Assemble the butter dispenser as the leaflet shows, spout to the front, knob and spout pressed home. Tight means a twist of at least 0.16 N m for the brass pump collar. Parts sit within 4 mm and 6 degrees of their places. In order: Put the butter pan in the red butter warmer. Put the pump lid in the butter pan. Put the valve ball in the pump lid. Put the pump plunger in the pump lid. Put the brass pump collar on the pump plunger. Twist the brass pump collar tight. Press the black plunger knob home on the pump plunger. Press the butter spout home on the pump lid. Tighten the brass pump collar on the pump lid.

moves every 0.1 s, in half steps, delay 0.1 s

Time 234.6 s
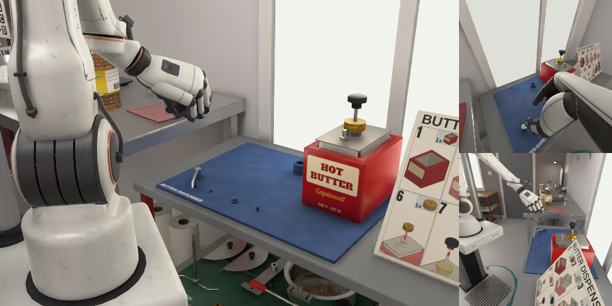C523 R475583522505586551600499492020t521537676i522595678m509562605r486557594l470555585e446469405

R501542498e499542502
R501552498e499544506
R501550498e499542506
R501544498e499542502
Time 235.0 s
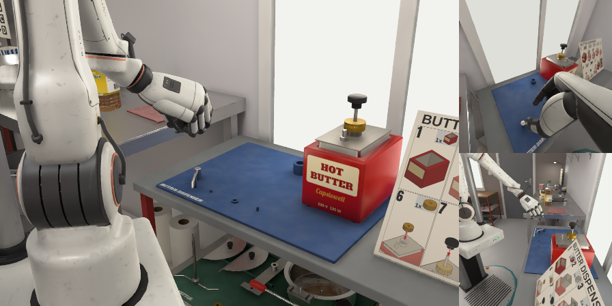C523 R475594522505586551600499492020t521537676i522595678m509562605r486557594l470555585e446477405

R501542498e499542502
R501538498e500540500
R501536498e500540500
R501536498e500540500
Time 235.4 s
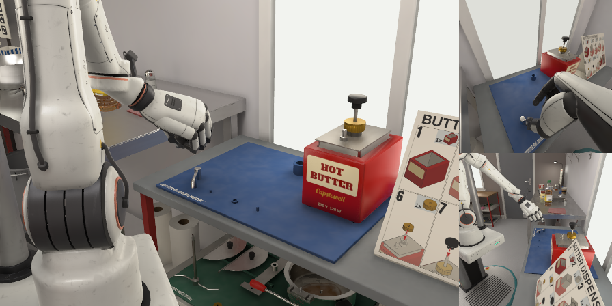C523 R475602522505586551600499492020t521537676i522595678m509562605r486557594l470555585e446487406

R501538498e500540500
R501540498e500542500
R501540498e500542500
R501538498e500540500
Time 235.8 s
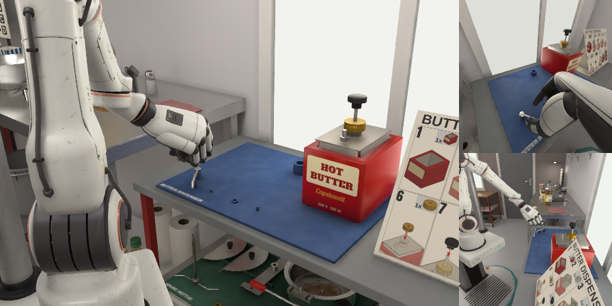C523 R475612522505586551600499492020t521537676i522595678m509562605r486557594l470555585e446495406

R499536497e500540500
R499530497e500538496
R501518498e501532494
R500506500
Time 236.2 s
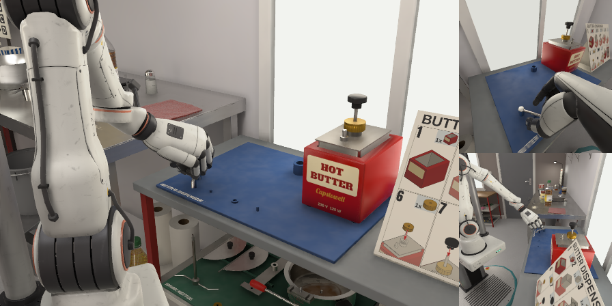C523 R475619521505586551600498493020t521537676i522595678m509562605r486557594l470555585e446504405

hold
R501500498
hold
hold
R504500515
